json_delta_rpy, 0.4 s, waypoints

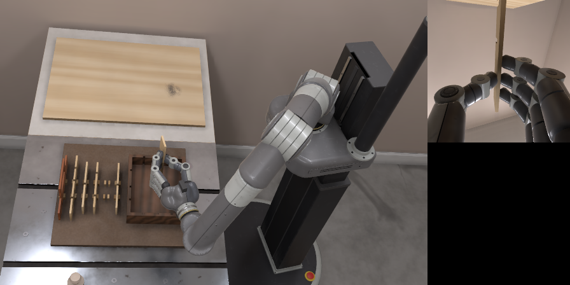R 528 36 1102, 14 -99 -1, 99 14 0, 0, tips 0 -13 175, 30 10 177, 0 10 178, -30 10 178. Base. Camera 855 967 2384, -30 -58 -76, -95 28 16

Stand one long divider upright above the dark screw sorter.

{"arm": {"position": {"x": 0.1, "y": 0.2, "z": -11.7}, "rotation": {"roll": -0.3, "pitch": 0.4, "yaw": 0.0}, "thumb": {"thumb_x": 0.0, "thumb_y": 22.8, "thumb_z": -11.5}, "index": {"index_x": 0.0, "index_y": -11.4, "index_z": -5.3}, "middle": {"middle_x": 0.0, "middle_y": -11.9, "middle_z": -4.9}, "ring": {"ring_x": 0.0, "ring_y": -12.0, "ring_z": -4.9}}, "base": {"forward": 0.2, "left": 0.0, "turn_left": 0.0}}
